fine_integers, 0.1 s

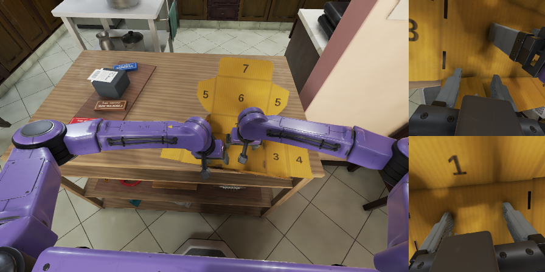R 511 -113 838, 26 0 -97, 0 -100 0, 92. L 432 -25 857, 14 -35 -93, -13 -93 33, 54. Base. Head 3 55. Camera 117 5 1454, 57 3 -82, 6 -100 0
51114,-11331,83782,31145,-69,4116,9153,43213,-2508,85737,27765,-1522,2269,5434,0,0,0,586,9643

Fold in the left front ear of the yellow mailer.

51174,-11448,82366,31167,-17,4094,9228,44061,-1890,86235,28034,-1482,2508,5433,-9,0,2,584,9643
